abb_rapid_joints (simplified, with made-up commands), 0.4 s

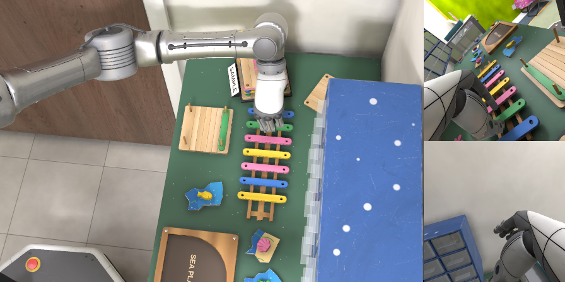R joints 68 59 -43 136 -144 90 -51, 579 -91 397, 53 58 -63, 81 -56 17, 104, tips 9 -10 133, 25 112 135, 7 113 135, -11 113 131. L joints 33 49 -12 66 88 -91 -93, 632 473 44, 13 -1 -99, 4 100 0, 10, tips 15 -32 134, 16 -69 136, 7 -47 80, -11 -44 71. Torso joints 707. Base. Camera 649 -185 1348, -10 41 -90, 99 9 -7
T_ROB_R: MoveAbsJ [68.4,59.2,-43.3,136.1,-144.0,90.3,-51.2], v10, fine, tool0;
T_ROB_R: g_MoveTo 103.7;
T_ROB_R: Set_thumb [8.8,-9.9,133.1];
T_ROB_R: Set_index [24.9,112.2,134.9];
T_ROB_R: Set_middle [6.5,112.7,135.3];
T_ROB_R: Set_ring [-11.4,113.1,131.3];
T_ROB_L: MoveAbsJ [33.0,49.0,-12.2,66.5,88.2,-91.2,-92.8], v10, fine, tool0;
T_ROB_L: g_MoveTo 10.4;
T_ROB_L: Set_thumb [15.5,-31.6,134.0];
T_ROB_L: Set_index [16.2,-69.4,135.6];
T_ROB_L: Set_middle [6.8,-47.0,80.2];
T_ROB_L: Set_ring [-10.8,-43.6,71.2];
Set_torso [707.3];
Set_base [0.0,0.0,0.0];

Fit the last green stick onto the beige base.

T_ROB_L: MoveAbsJ [32.5,48.0,-12.6,65.0,87.2,-89.6,-94.8], v50, fine, tool0;
T_ROB_L: g_MoveTo 10.2;
T_ROB_L: Set_thumb [15.3,-31.7,134.0];
T_ROB_L: Set_index [15.8,-69.0,135.5];
T_ROB_L: Set_middle [6.7,-46.6,79.9];
T_ROB_L: Set_ring [-10.8,-43.6,71.3];
Set_base [0.0,-0.1,0.0];
